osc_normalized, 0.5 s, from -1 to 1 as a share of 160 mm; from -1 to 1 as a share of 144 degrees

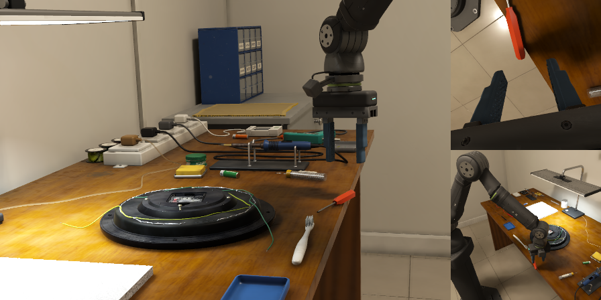R 561 6 80, -6 4 -100, 88 47 -3, 50. Camera -368 753 326, 87 -46 -19, -48 -88 -5

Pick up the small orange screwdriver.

[-0.045, -0.036, -0.043, 0.062, 0.014, -0.021, 0.09]
